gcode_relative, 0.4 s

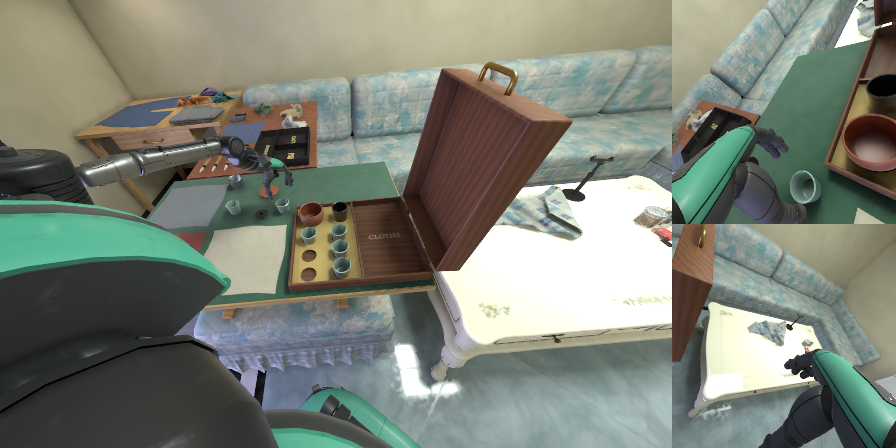R 438 -235 1173, 0 0 -100, 100 0 0, 96, tips 15 -12 123, 21 106 124, 4 106 125, -13 107 122, -28 104 102. L 493 573 859, -1 -1 -100, -100 -5 1, 69, tips 15 -5 124, 24 -89 125, 6 -89 125, -10 -40 66, -21 -39 60. Base. Head 35 40. Camera 123 49 1298, 54 44 -72, 57 -82 -7

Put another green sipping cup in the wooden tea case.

T2 G91 G1 X-0.3 Y2.3 Z-6.6 A0.0 B0.0 C0.0 S69.7
